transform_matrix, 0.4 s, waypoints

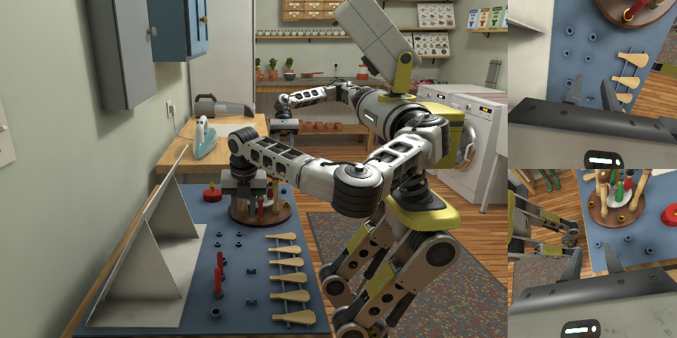R 330 -268 163, 0 71 -70, 100 0 0, 39. L 481 184 129, 2 -19 -98, -100 -1 -2, 33. Base. Camera 461 1005 562, -1 -94 -35, -100 1 0
right matrix: 0.000 1.000 0.005 0.330 0.705 -0.003 0.709 -0.268 0.709 0.004 -0.705 0.163; gripper: 0.039
left matrix: 0.009 -1.000 0.019 0.481 -0.982 -0.013 -0.188 0.184 0.188 -0.017 -0.982 0.129; gripper: 0.033
base: 0.000 0.000 0.000

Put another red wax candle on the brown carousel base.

right matrix: 0.001 1.000 0.002 0.330 0.705 -0.002 0.709 -0.267 0.709 0.001 -0.705 0.162
left matrix: -0.260 -0.966 0.002 0.537 -0.966 0.260 -0.003 0.298 0.002 -0.002 -1.000 0.103
